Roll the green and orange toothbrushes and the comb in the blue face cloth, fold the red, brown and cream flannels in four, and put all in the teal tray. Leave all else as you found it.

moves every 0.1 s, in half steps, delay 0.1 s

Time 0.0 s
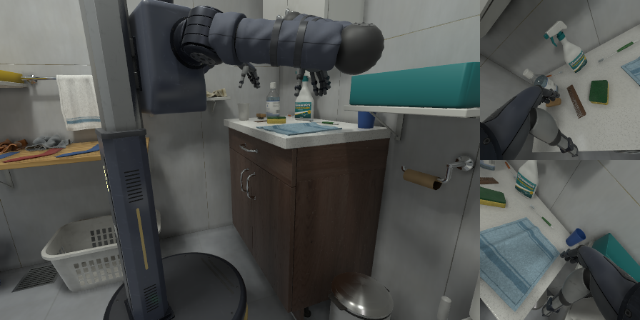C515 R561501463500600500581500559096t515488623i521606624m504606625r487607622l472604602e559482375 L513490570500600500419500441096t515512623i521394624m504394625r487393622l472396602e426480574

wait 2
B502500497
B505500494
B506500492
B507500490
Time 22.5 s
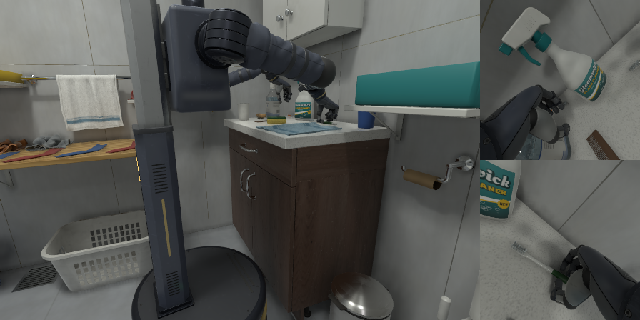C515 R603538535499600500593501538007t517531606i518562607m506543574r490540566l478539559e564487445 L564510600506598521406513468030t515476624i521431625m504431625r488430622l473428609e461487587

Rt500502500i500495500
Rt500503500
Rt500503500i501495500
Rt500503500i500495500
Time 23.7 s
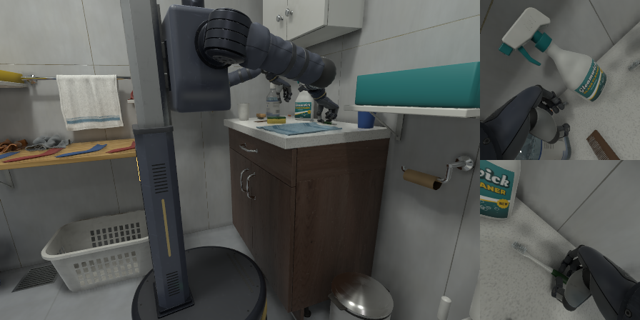C515 R603538534500600500593500538002t518534606i519558608m506543567r490540560l479540555e564487445 L564510600506598521406513468030t515476624i521431625m504431625r488430622l473428609e461487587

hold
Rt499503498m500501498r500501498l501501498
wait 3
Rm500500499r500501499l500501499
hold
hold
R500500500
R500498500
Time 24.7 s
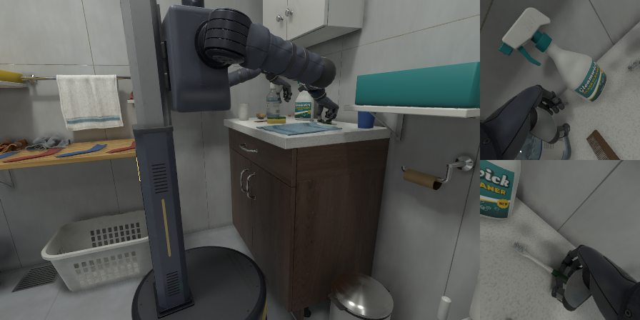C515 R603538534500600500593500537003t518534606i519558608m506544565r490541558l479542552e564487445 L564510600506598521406513468030t515476624i521431625m504431625r488430622l473428609e461487587

R500494500
R500488500
R500484500
R498484499
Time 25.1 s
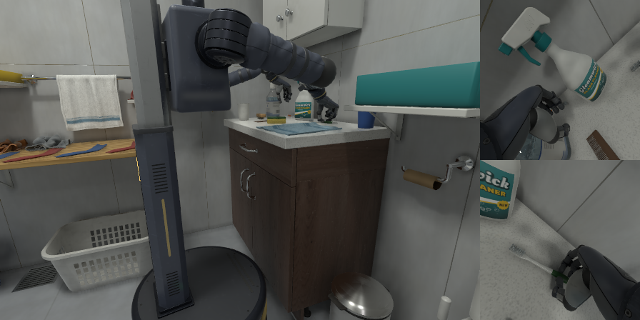C515 R603536535499600500593501538003t517534606i519558608m506544565r490541558l479542552e565486445 L564510600506598521406513468030t515476624i521431625m504431625r488430622l473428609e461487587

R500484500
R501484498
R500486500
R500488500
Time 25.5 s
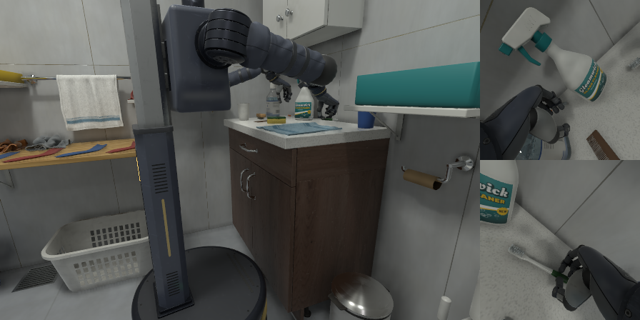C515 R603533534499600500593500538003t517534606i519558608m506544565r490541558l479542552e565485445 L564510600506598521406513468030t515476624i521431625m504431625r488430622l473428609e461487587

R500490500
hold
hold
R500498500
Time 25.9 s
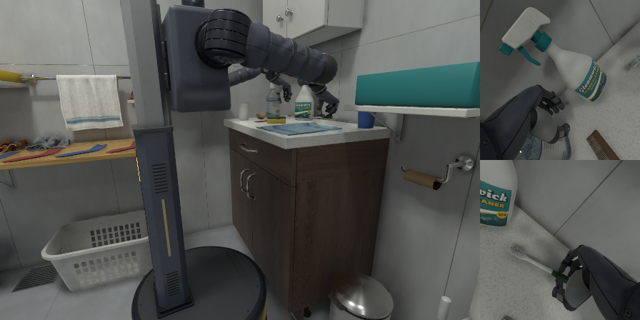C515 R603531535499600500593501538003t517534606i519558608m506544565r490541558l479542552e565484445 L564510600506598521406513468030t515476624i521431625m504431625r488430622l473428609e461487587

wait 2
R495496496500496500500
R492492494500492500500
R487486488500488500500
R481482486501482498500
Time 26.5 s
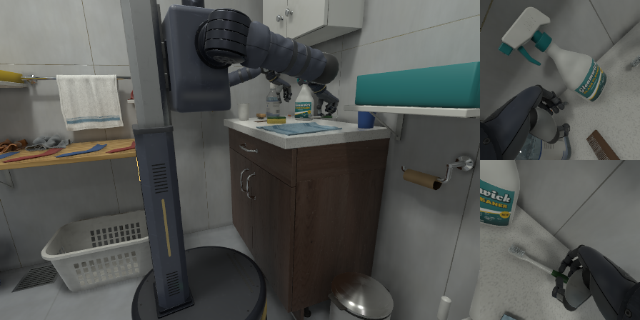C515 R601530533500600500590500543003t517534606i519558608m506544565r490541558l479542552e567484442 L564510600506598521406513468030t515476624i521431625m504431625r488430622l473428609e461487587

R477482484501476498500
R476486482500472500500
R476490482499472502500
R477494484499472502500
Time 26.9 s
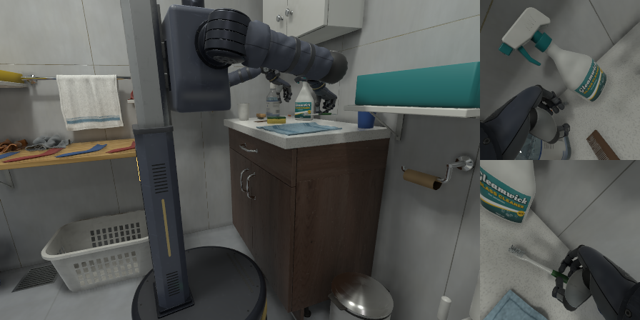C515 R597527530501600500582499558003t517534606i519558608m506544565r490541558l479542552e570484434 L564510600506598521406513468030t515476624i521431625m504431625r488430622l473428609e461487587

R477496484500472500500t501503499r500501499e513494465
R477496484500472500500e512494467
R480496483500472500500
R479496485499472502500
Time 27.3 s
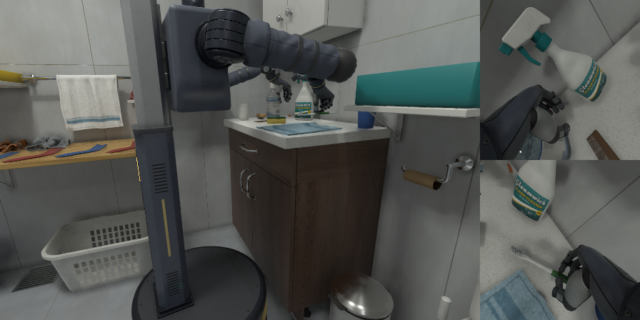C515 R592526527501600500568499574003t518533607i519558608m506544565r490542557l479542552e573484427 L564510600506598521406513468030t515476624i521431625m504431625r488430622l473428609e461487587

R477496484499472502500
R477496484500472500500
R477496484502472501500
R475498480502474501500
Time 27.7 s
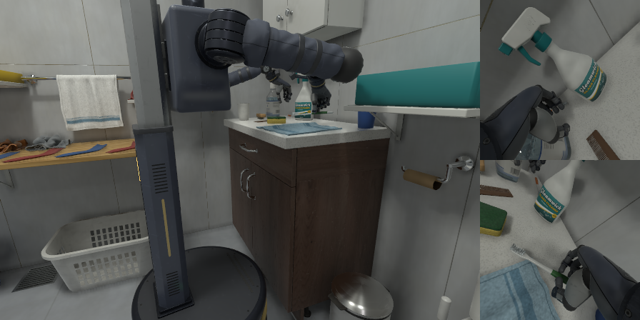C515 R587525523501600500550500586003t518533607i519558608m506544565r490542557l479542552e574485421 L564510600506598521406513468030t515476624i521431625m504431625r488430622l473428609e461487587

R474502479500472500500
R472504477499472502500
R470504476499472502500
R470506476500472500500
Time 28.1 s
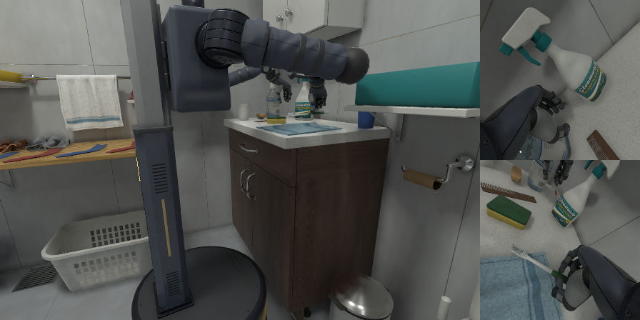C515 R580526518500600500528500596003t518533607i519558608m506544565r490542557l479542552e575486414 L564510600506598521406513468030t515476624i521431625m504431625r488430622l473428609e461487587

R470506476500472500500
R469506475500472500500
R469504475500472500500
R470504476499472502500
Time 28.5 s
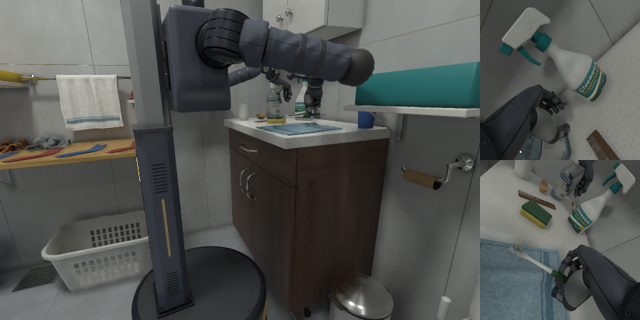C515 R574527513501600500510500600003t518533607i519558608m506544565r490542557l479542552e575488409 L564510600506598521406513468030t515476624i521431625m504431625r488430622l473428609e461487587

R470506476499472502500e501496481
R470508476500474500500e500500480
R471510479500474500500
R474516481499472502500
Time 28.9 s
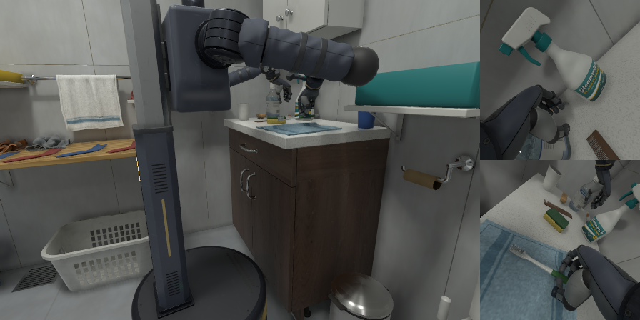C515 R568528508501600500489500599003t518533607i519558608m506544565r490542557l479542552e574488405 L564510600506598521406513468030t515476624i521431625m504431625r488430622l473428609e461487587

R481522486499474502500
R484524491500480500500
R489520495500486500500
R494512498500490500500
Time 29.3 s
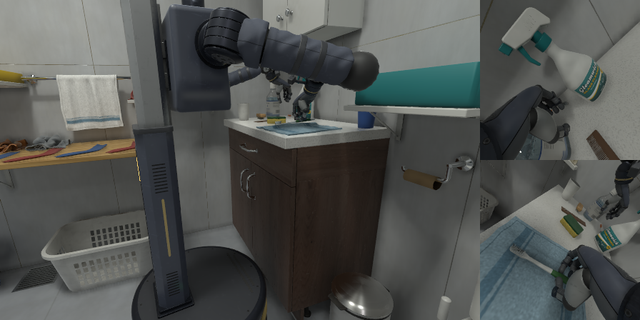C515 R563533505500600500471500596003t518533607i519558608m506544565r490542557l479542552e574491404 L564510600506598521406513468030t515476624i521431625m504431625r488430622l473428609e461487587

R497506500
hold
hold
hold
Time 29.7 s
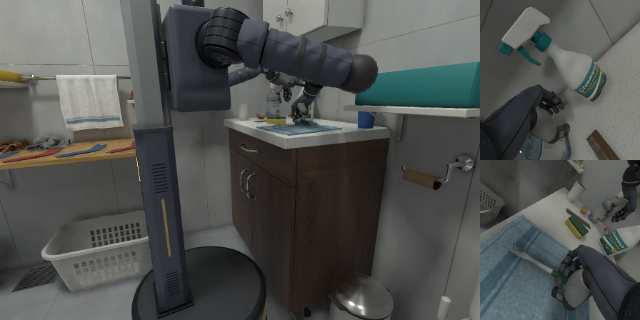C515 R563534505500600500468500595003t518533607i519558608m506544565r490542557l479542552e574492404 L564510600506598521406513468030t515476624i521431625m504431625r488430622l473428609e461487587

hold
R500502500
R500506500
R498508499
R498508499
R501510498
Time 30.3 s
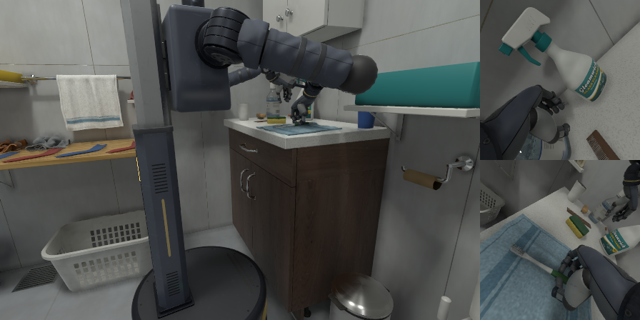C515 R563536505500600500468500595003t518533607i519558608m506544565r490542557l479542552e573492404 L564510600506598521406513468030t515476624i521431625m504431625r488430622l473428609e461487587

hold
R500504500
hold
hold
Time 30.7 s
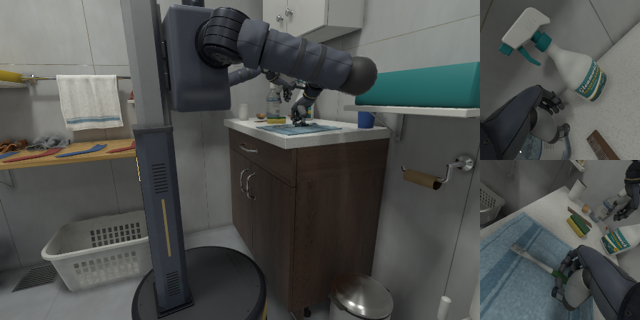C515 R563537505500600500469500595003t518533607i519558608m506544565r490542557l479542552e573493404 L564510600506598521406513468030t515476624i521431625m504431625r488430622l473428609e461487587

hold
Rt500503498i500497498m500500501r500500501l500500501
Rt500499500i500502499m500499504r500499502l500500502
Rt500495500i499508500m500500506r500498506l500499504
Rt499493501i498510501m500498505r500499505l501498506
Rm500500506
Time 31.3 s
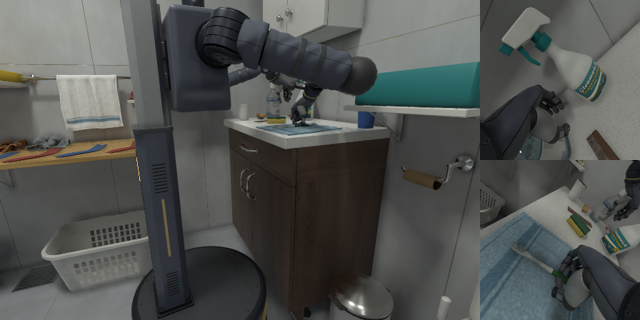C515 R563537505500600500469500595008t518530607i518562607m506544569r490540561l478541555e573493404 L564510600506598521406513468030t515476624i521431625m504431625r488430622l473428609e461487587

Rt499497500i499503500r500500502l500498503
Rt500499499r500500502l500500502
Rl500500501
Rr500500502
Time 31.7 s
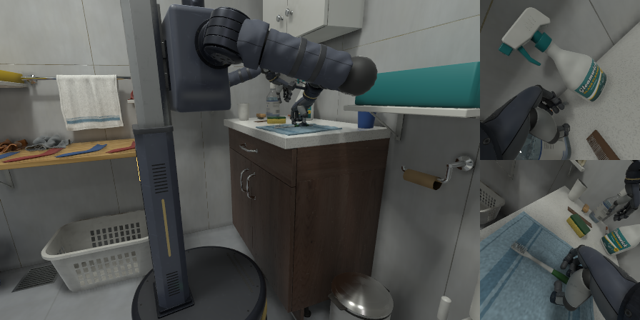C515 R563537505500600500469500595014t517526606i517567608m506543574r490540565l479539559e573493404 L564510600506598521406513468030t515476624i521431625m504431625r488430622l473428609e461487587

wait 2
R501492498
R501484498
R499472494
R498462489
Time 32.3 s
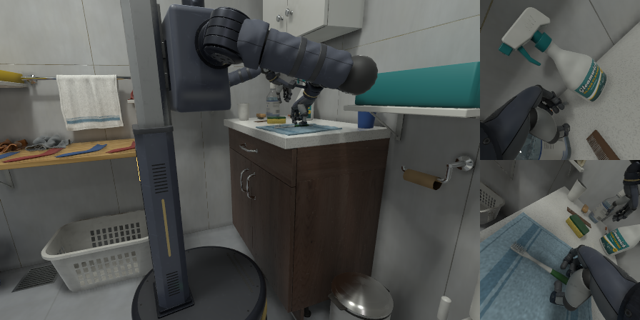C515 R563533504500600500469500595014t517526606i517567608m506543574r490540566l479539559e574491403 L564510600506598521406513468030t515476624i521431625m504431625r488430622l473428609e461487587

R496458478500502500500
R496460465500504500500
R493468451499506502500
R493474441499508502500e497480439
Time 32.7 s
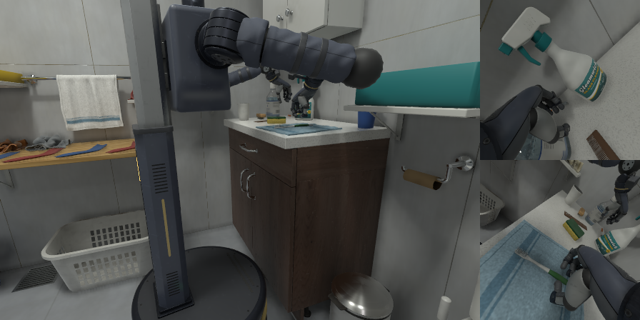C515 R562526499501600500471500596014t517526606i517567608m506543574r490540566l479539559e574488396 L564510600506598521406513468030t515476624i521431625m504431625r488430622l473428609e461487587

R492478435500508500500
R491480434500506500500
R490482436499506502500
R491482437499508502500
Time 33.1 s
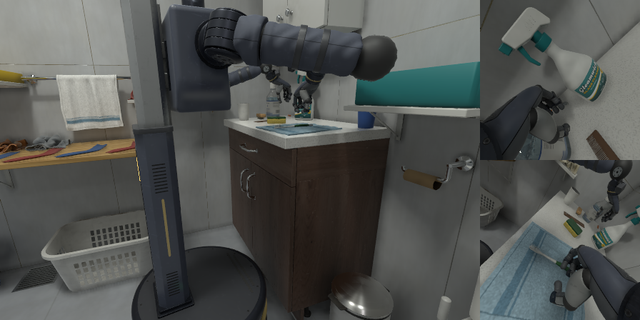C515 R561521484501600500476500597014t517526606i517567608m506543574r490540566l479539559e572484381 L564510600506598521406513468030t515476624i521431625m504431625r488430622l473428609e461487587

R492480435499508502500
R492480435500506500500
R492482443500506500500
R493486451499506502500
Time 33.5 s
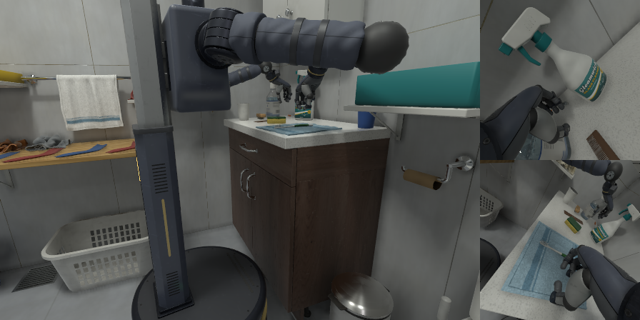C515 R559517470501600501482500598014t517526606i517567608m506543574r490540566l479539559e566481367 L564510600506598521406513468030t515476624i521431625m504431625r488430622l473428609e461487587

R497490466499504502500
R500494480
R499498492
hold
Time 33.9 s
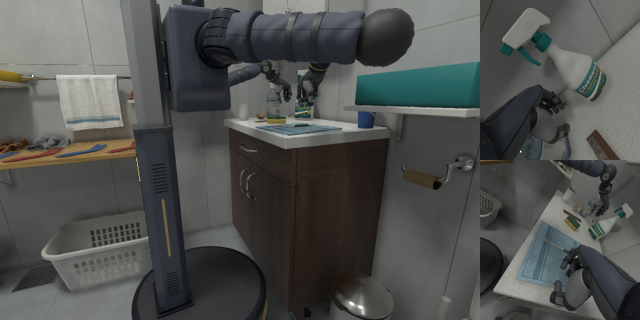C515 R558515464500600500484500599014t517526606i517567608m506543574r490540566l479539559e564480362 L564510600506598521406513468030t515476624i521431625m504431625r488430622l473428609e461487587

hold
hold
Lt500504501i500495501m500504498r500501500
Lt499515502i498483502m500517486r500513493l501505499
Lt500527501i496472500m501523470r501526476l504521489
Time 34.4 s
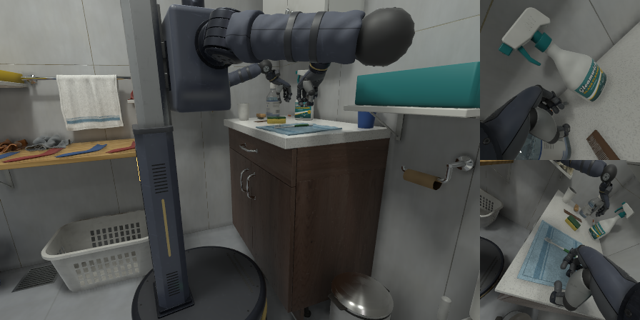C515 R558515464500600500484500599014t517526606i517567608m506543574r490540566l479539559e564480362 L564510600506598521406513468035t515481625i521424627m504437621r488434620l473429609e461487587

Lt500530498i495472497m502519459r502528455l507533468
Lt501522497i496481496m501508469r501516458l506526459
Lm501502481r500503473l502509466
Lm501501492r501500491l500500481
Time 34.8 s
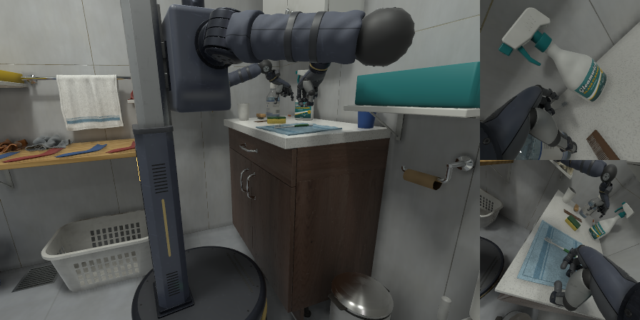C515 R558515464500600500484500599014t517526606i517567608m506543574r490540566l479539559e564480362 L564510600506598521406513468070t515511623i515396624m506456579r490461572l479462568e461487587

Lm500501495
Li500499500m500500498r501500498l500500497
Lr501500498
Lr500500498
Lt500498501i500507502r500499498
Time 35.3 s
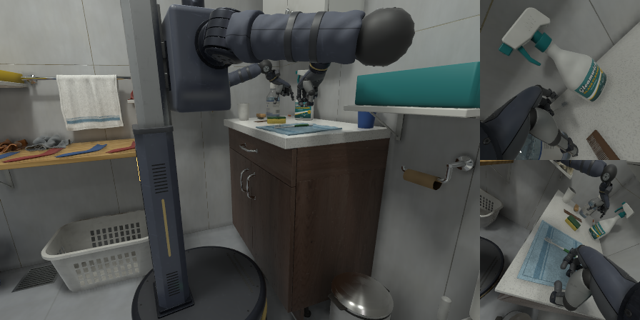C515 R558515464500600500484500599014t517526606i517567608m506543574r490540566l479539559e564480362 L564510600506598521406513468071t515512623i515394624m506456575r490461568l478461560e461487587

L500500503t500490501i500512502
L502502504t500488501i500515500
L505504506502502501500t500487501i500512495
L507506510503502502500i500512487
